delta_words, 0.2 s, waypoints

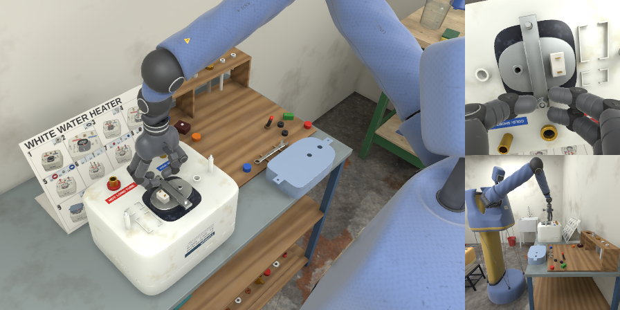R -136 873 792, -1 100 1, -83 -1 -55, 13, tips 0 -19 158, 15 17 160, -15 18 160. Base. Camera 1113, 5 70 71, 100 -7 0

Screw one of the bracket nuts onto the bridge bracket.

R right 2 away 3 ccw 25 open 1t500500500i500500500m500500500 B500500500
